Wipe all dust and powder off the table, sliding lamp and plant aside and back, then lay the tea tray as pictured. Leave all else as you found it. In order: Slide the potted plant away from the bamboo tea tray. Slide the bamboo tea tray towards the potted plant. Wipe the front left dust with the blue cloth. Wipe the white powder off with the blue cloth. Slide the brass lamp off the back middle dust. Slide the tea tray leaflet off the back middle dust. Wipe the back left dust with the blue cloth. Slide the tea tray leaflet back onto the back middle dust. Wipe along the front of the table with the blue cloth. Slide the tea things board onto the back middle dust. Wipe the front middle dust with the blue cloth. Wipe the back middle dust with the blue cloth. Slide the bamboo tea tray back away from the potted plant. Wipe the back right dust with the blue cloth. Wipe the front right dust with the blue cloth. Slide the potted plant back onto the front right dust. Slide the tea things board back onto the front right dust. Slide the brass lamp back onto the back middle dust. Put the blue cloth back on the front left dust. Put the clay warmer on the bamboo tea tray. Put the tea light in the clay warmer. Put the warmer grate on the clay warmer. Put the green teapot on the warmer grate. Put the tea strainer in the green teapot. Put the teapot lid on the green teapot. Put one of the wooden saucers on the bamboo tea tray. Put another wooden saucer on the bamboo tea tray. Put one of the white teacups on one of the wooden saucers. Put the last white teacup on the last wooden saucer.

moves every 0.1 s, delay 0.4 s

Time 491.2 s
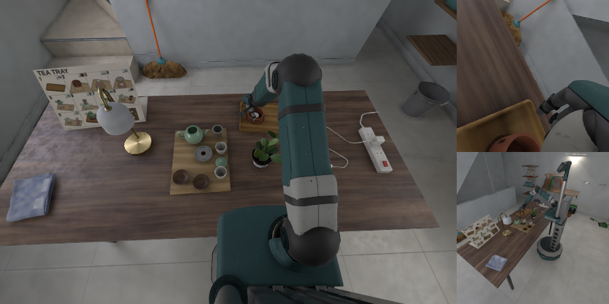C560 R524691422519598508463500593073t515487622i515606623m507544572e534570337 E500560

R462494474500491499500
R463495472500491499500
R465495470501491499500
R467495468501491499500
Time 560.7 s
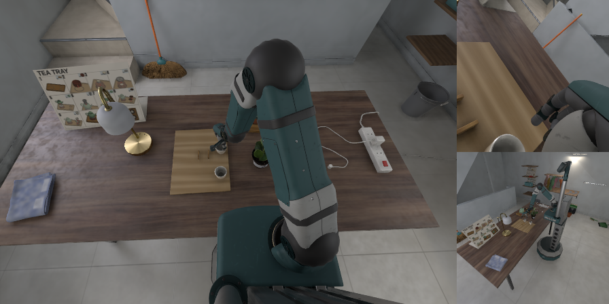C560 R490690374500600500460500592044t515506624i515587625m506543574e517556322 E500560

R500507500
hold
hold
Rt500506500i500493500
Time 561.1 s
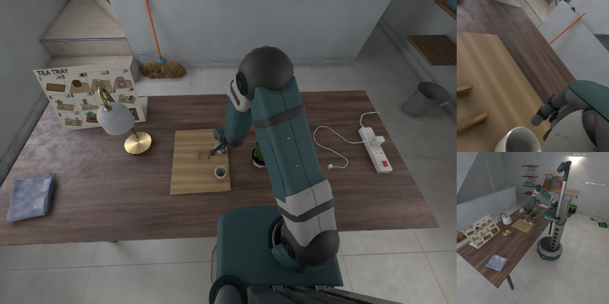C560 R490696374500600500459500591044t515506624i515587625m506543574e516560325 E500560

Rt500512500i500487500
Rt500512500i500488500
Rt500501500i500498500
Rt501503500i501496500m500500498
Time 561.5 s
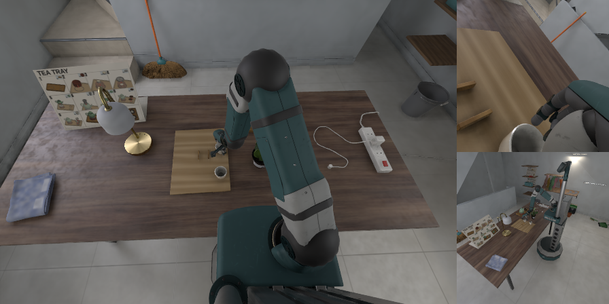C560 R490698374500600500459500591043t515507624i515587625m506543574e515561326 E500560

Rt501508499i501492499m500500497
Rt500509499i501491499m500500497
Rt500511499i501489499m500500497
Rt500511499m500500497
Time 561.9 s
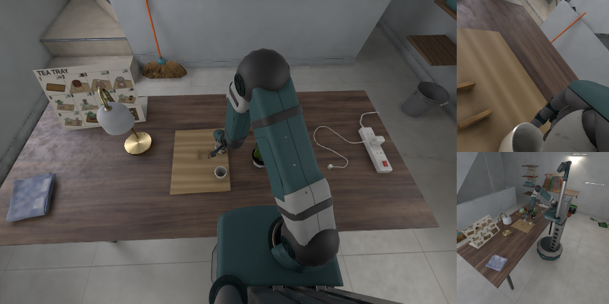C560 R490698374500600500459500591032t515513624i515578625m506543574e515561326 E500560

Rm500500497
Rm500500497
Rm500500497
hold
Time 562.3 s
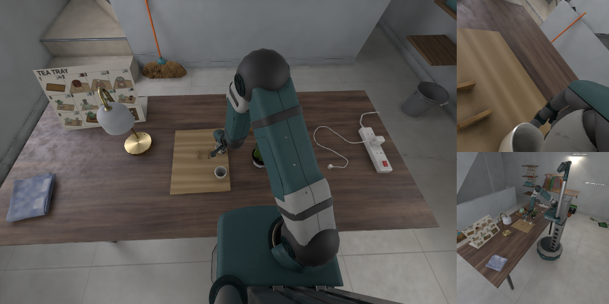C560 R490698374500600500459500591030t515515624i515576625m506544570e515561326 E500560

R500498501m500500497
R500488500
R501474500
R502460500m500501498
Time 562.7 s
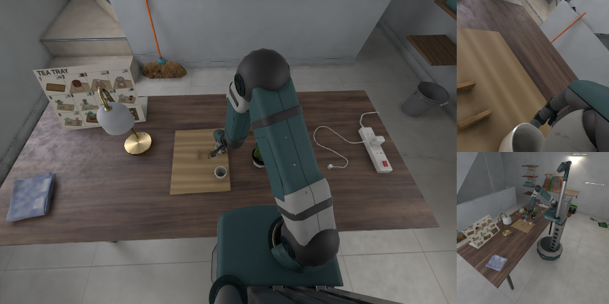C560 R490698374500600500459500591030t515515624i515576626m506544566e515561326 E500560

R504452503500501500500
R514454510500504500500
R526463518499507500500
R535476525499510500500
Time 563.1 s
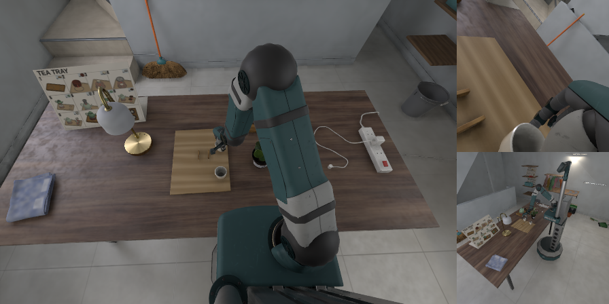C560 R490688374500600500459500591030t515515624i515576626m506544563e518553320 E500560

R541487529500511500500
R545492531500511500500
R546493532500511500500
R547493532500511500500
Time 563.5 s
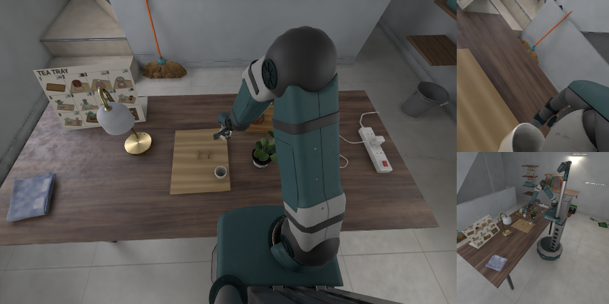C560 R499673381500600500468500595030t515515624i515576626m506545562e527544312 E500560

R547493532500510500500
R547493532501510499500
R547493531501509500500
R546493531500509500500
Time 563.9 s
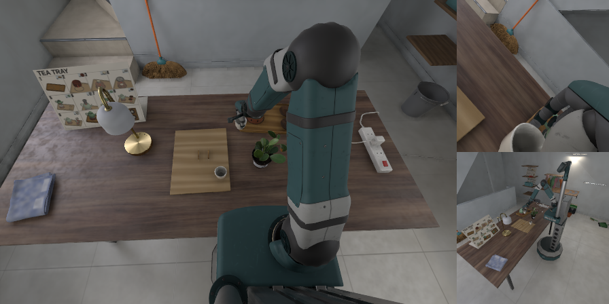C560 R518670393500600500484500599030t515515624i515576626m506545562e534545315 E500560

R546493531500509500500
R547492531501508500500
R546492530501508499500
R546492531500508500500
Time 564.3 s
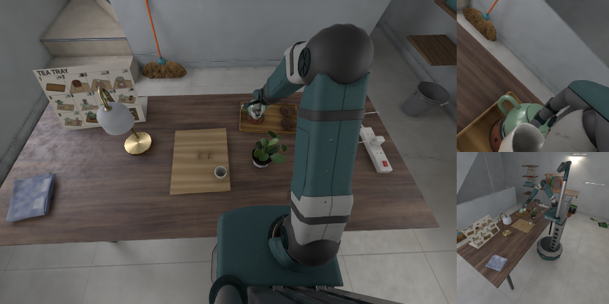C560 R536667407500600500498500600030t515515624i515576626m506545562e542548319 E500560

R546493531500507500500
R546493531501507499500
R545494530501507500500
R542502528501506500500
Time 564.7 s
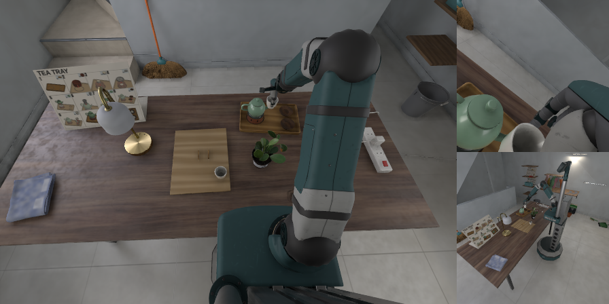C560 R555663420500600499511501599030t515515624i515576626m506545562e549553325 E500560

R537512524501505499500
R525526516
R513536508
R504542503500501500500
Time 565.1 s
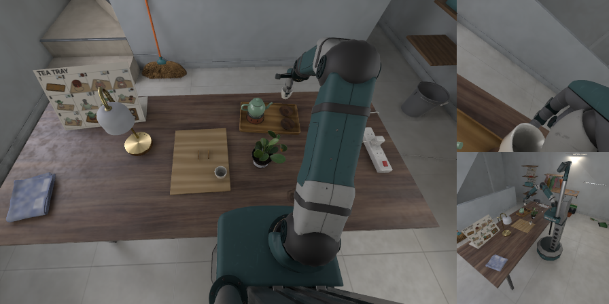C560 R573662433500600500520500598030t515515624i515576626m506545562e556562331 E500560

R501543500
R501535500501500500500
R500525499
R500513499t502511499
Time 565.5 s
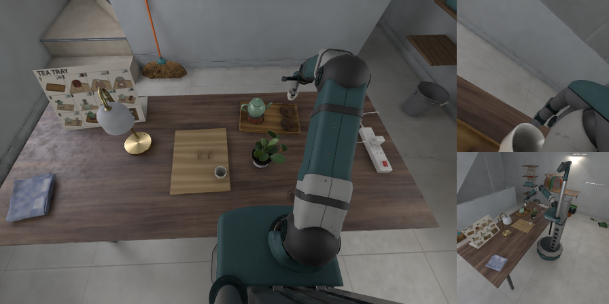C560 R580676437500600499523501597030t515515624i515576626m506545562e560573338 E500560

hold
R500500500
hold
R500501500
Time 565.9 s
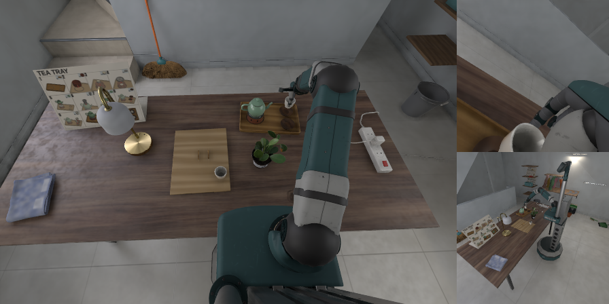C560 R580687437500600500523500597030t515515624i515576626m506545562e561579340 E500560

R499509499
R499518499
R499519499
R500515499
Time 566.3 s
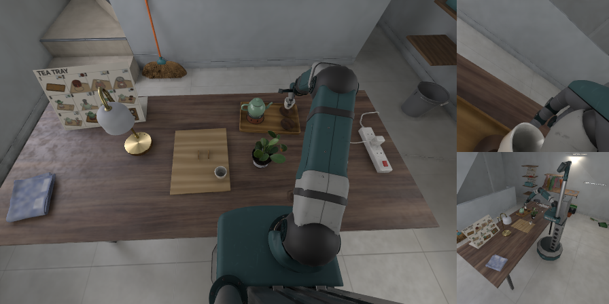C560 R580687437500600500523500597030t516515624i515577626m506545562e561580341 E500560

R500511499
R500510500t500508499i501492499
R500506500t500503500i500497500
Rt500499500i500501500
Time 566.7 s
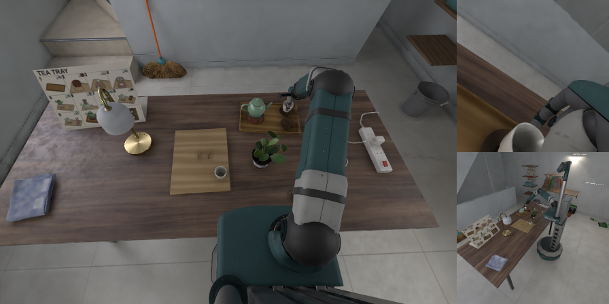C560 R580694437500600500523500597030t516515624i515577626m506545562e561584342 E500560

Rt500497500i500503500
R500501500t500495500i500505500
Rt500494500i500507500m500499505
Rt500497500i500504500m500499506
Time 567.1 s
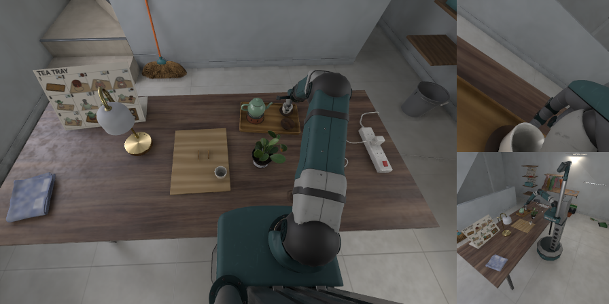C560 R580697437500600500523500597031t516514625i515577626m506545562e561586343 E500560

Rt499499500m500500506
Rt499501500m500500506
Rm500500506
hold
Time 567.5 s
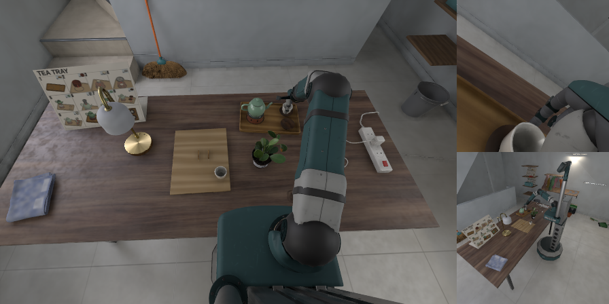C560 R580697437500600500523500597039t516509625i515584626m506544565e561586343 E500560

hold
R498488499t500497500i500503500
R495476497499499500500
R484468490497496499500t500497500
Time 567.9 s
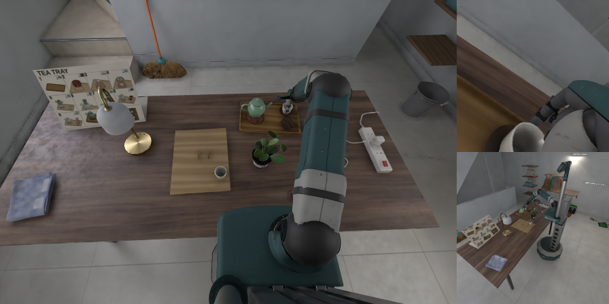C560 R580697437500600500523500597039t515510625i515584626m506544573e561586343 E500560

R473467483496494499500
R465466479495492499500
R462468477495491499500
R459472475495490498500
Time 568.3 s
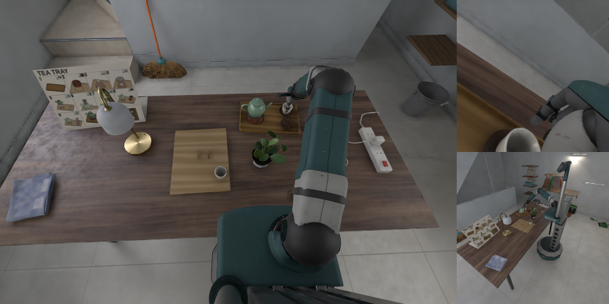C560 R577689435500600499521501598043t515507625i515587626m506544574e560579341 E500560

R456477474496489498500
R453482472498488498500
R452487470499487498500
R451489470500487497500
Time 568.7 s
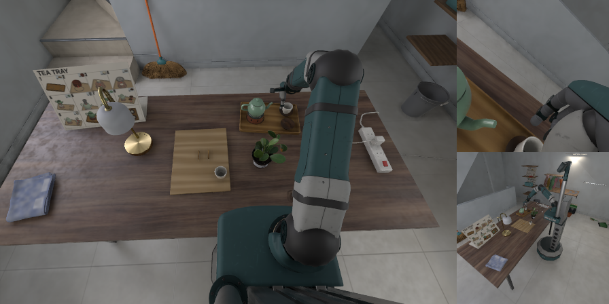C560 R562676425503600493508507599043t515507625i515587626m506544574e552564333 E500560

R451490470500486497500
R451491469500486497500
R451492468500486498500
R452494466500487498500
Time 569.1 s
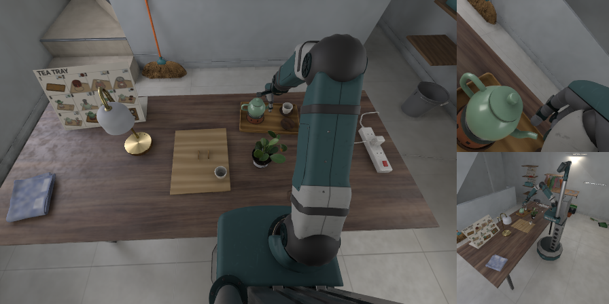C560 R543669413508599493490508599043t515507625i515587626m506544574e544553325 E500560

R454497463501487499500
R457502460501488499500
R460506458501489500500
R464511456501491501500
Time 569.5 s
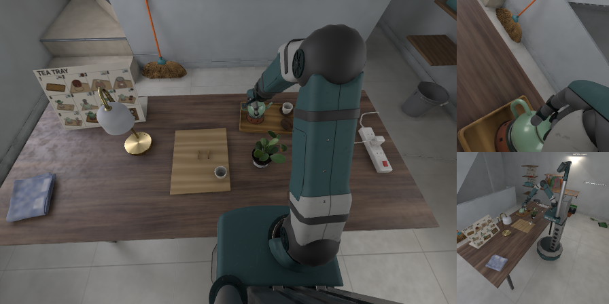C560 R524666400513599496471508595043t515507625i515587626m506544574e536546316 E500560

R468514453501492502500
R473518452500494502500
R477521452500495503500
R480524452500495503500
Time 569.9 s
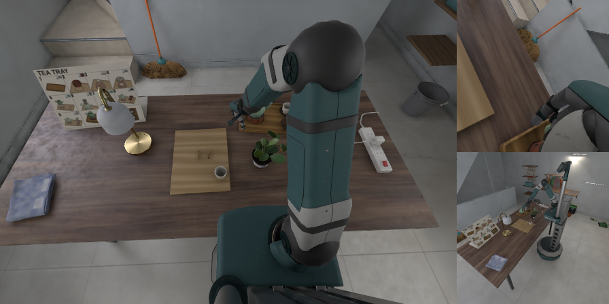C560 R509667385514599501457506590043t515507625i515587626m506544574e531542311 E500560

R482525451500495504500
R483525452500495504500
R484524455499495504500
R487518464499496503500
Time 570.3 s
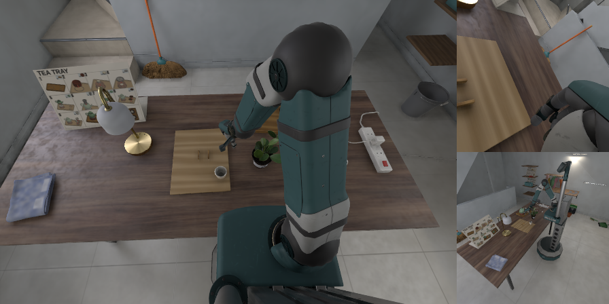C560 R499675365511599503449503586043t515507625i515587626m506544574e526541307 E500560

R490512475499497502500
R494506486
hold
R499501499500500500500
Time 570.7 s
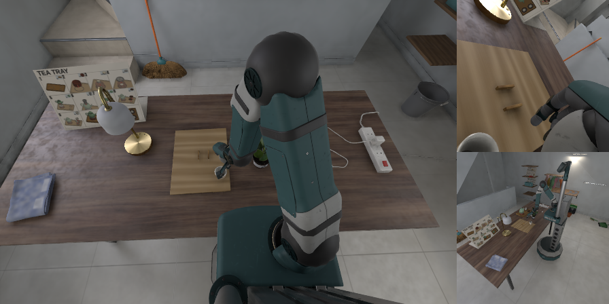C560 R492686345505600503442500582043t515507625i515587626m506544574e516546310 E500560

hold
hold
hold
hold
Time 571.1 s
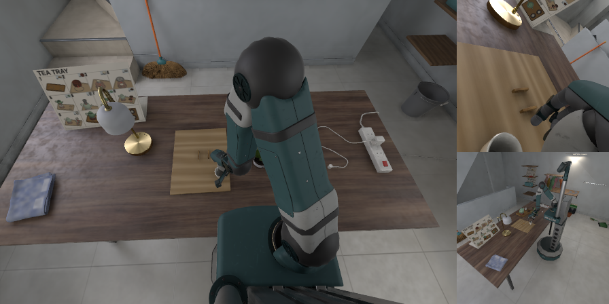C560 R491688341504600503441500581043t515507625i515587626m506544574e514547310 E500560

R500508499
R499516498500499500500
R499519499
R499517499
R500515499
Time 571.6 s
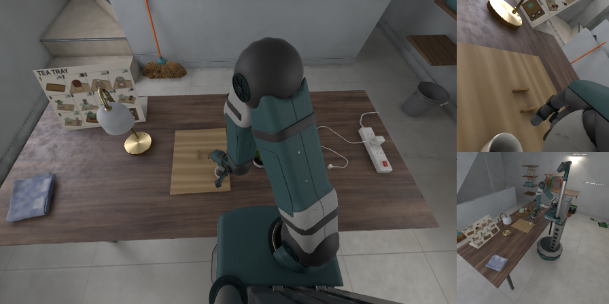C560 R491689341504600503441500581043t515507625i515587626m506544574e513549312 E500560

R500512499
R500507500
hold
R501500500
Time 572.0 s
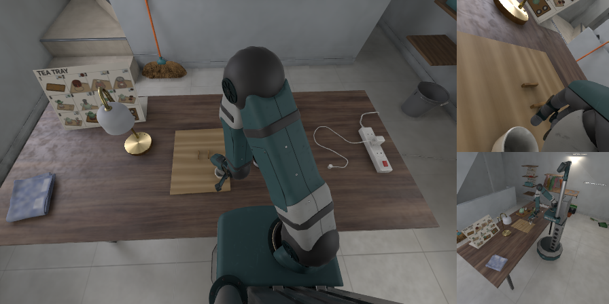C560 R490696341504600503440500580043t515507625i515587626m506544574e509556317 E500560

Rt500505500i500495500
Rt500511500i500489500
Rt500511500i500489500
Rt500505500i500499500
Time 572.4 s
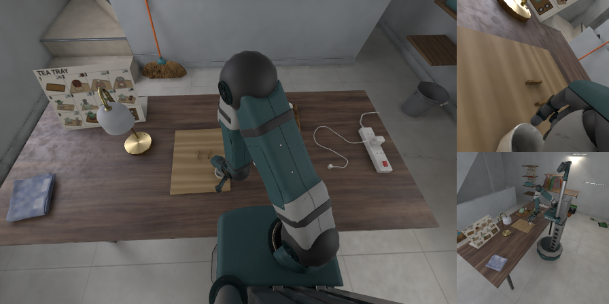C560 R490698341504600503440500580043t515507625i515587626m506544574e508557319 E500560

Ri500497499
Rt501505499i501493499m500500497
Rt501508499i501489499
Ri501491499m500500497
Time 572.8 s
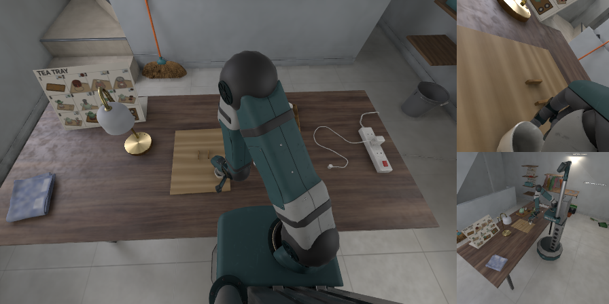C560 R491698341504600503441500580031t515515625i515579626m506544574e508557319 E500560

Rt500511499i500489499m500500497
Rm500500497
Rm500500497
Rt500512498i501489498m500500497
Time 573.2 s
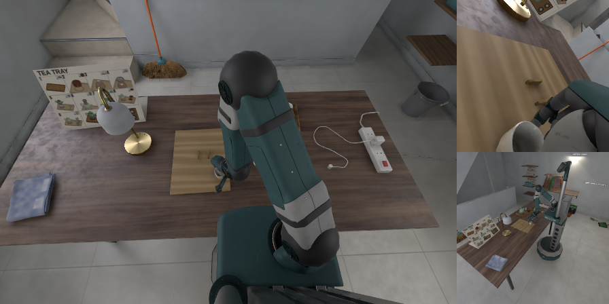C560 R491698341504600503440500580030t515515624i516577625m506544571e508557319 E500560

hold
R500498501m500500497
R500488502500501500500
R502478506499502500500
R505473518496506499500t501511499m500501498
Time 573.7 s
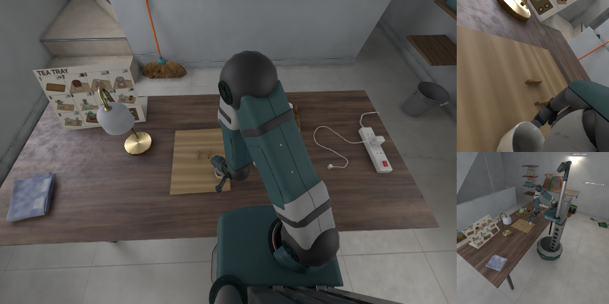C560 R491698341504600503440500580029t515515624i515576625m506544567e508557319 E500560

R509472532493511499500
R512470542491514499500
R514468545491514499500
R515468546491514499500
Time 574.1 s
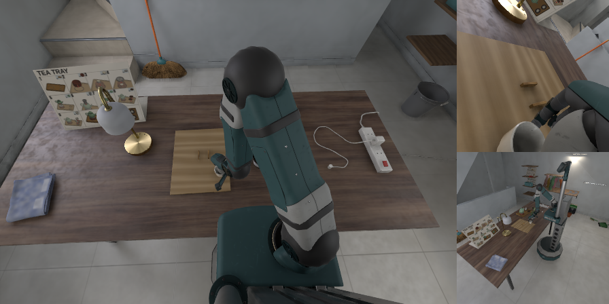C560 R491692343505600502442501582029t515516624i515577625m506544564e513550314 E500560

R517470547491514499500
R521472548492514499500
R526476546494513499500
R533482544496513500500
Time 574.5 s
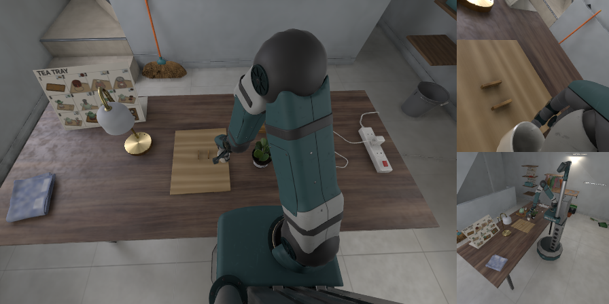C560 R495680359505599488460513591030t515515624i515576625m506545563e523543308 E500560

R539489541497512500500
R544497536500511500500
R548503531502510500500
R550509526504509499500
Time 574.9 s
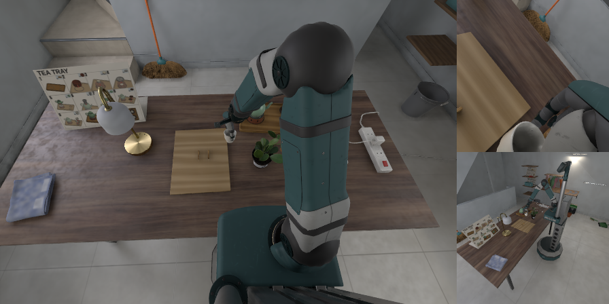C560 R504669378502597477478523595030t515515624i515576625m506545563e530543311 E500560

R552514522506508499500
R552516519507507498500t500512499i502489499
R552517518507506498500
R552518518506506498500
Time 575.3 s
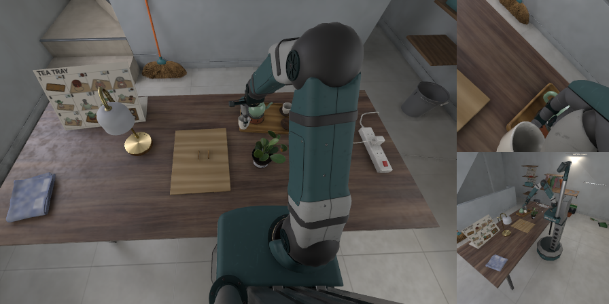C560 R522668393498597476494523597030t515515624i515576625m506545563e537547318 E500560

R552518518506506497500
R551517517507505497500
R551517517507505496500
R551518517507505496500
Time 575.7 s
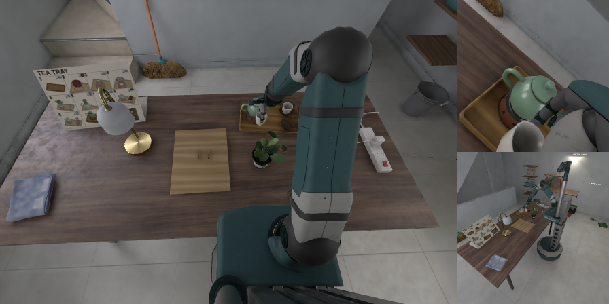C560 R543675401498599485505515599030t515516625i516577626m506545563e546552324 E500560

R548517516506505496500
R538513513505504497500
R526509508503502498500
R513505504
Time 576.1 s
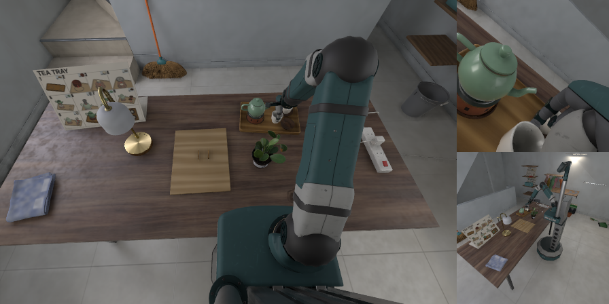C560 R564682409501600493513506599030t514516625i516577626m506545563e555560330 E500560

R505501501501500499500
hold
R501500499
hold
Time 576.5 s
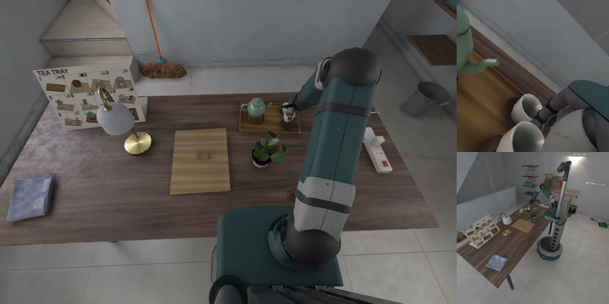C560 R578687414505600498518501598030t514516625i516577626m506545563e560565333 E500560

hold
hold
hold
R500501500
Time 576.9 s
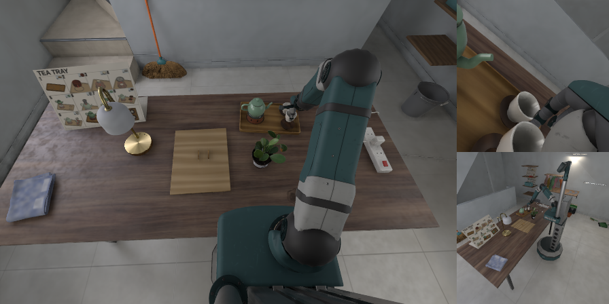C560 R579687414505600499518500598030t514516625i516577626m506545563e561565333 E500560

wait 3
R500509499t501511498
R500518499
R500519499
R500515499
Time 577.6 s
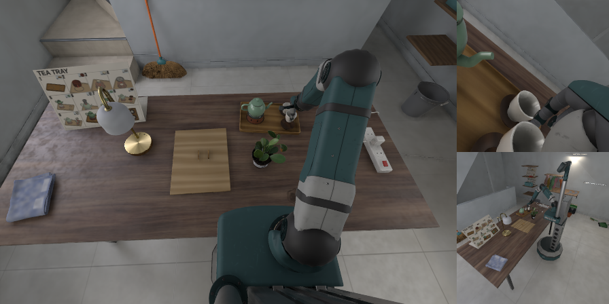C560 R579687414505600499518500598030t514516625i516577626m506545563e561566333 E500560

R500511499
R500510500t501508499i500491499
R500506500t500503500i500497500
Rt500499500i500501500
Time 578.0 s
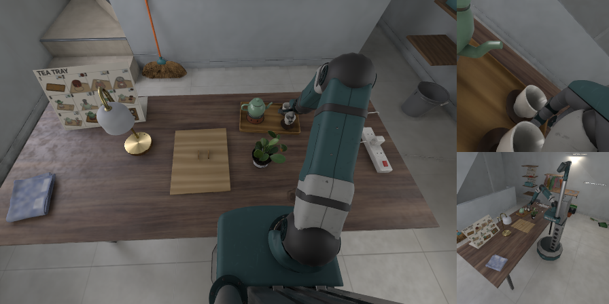C560 R579694414505600499518500598030t514516624i516577626m506545563e561570335 E500560

Rt500497500i501503500
Rt500495500i501505500
Rt500494500i500506500m500499505
Rt500497500i499504500m500499506
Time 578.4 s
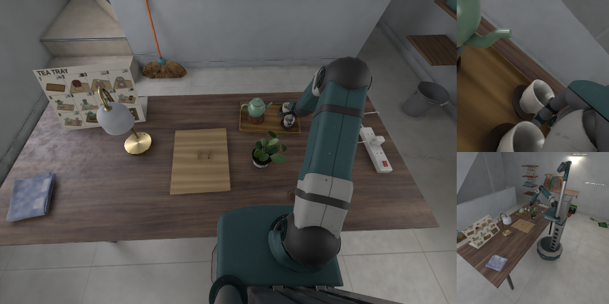C560 R579697414505600499518500598031t515515624i515577626m506545563e562572337 E500560

Rm500500506
Rt501500500m500500506
Rm500500505
hold
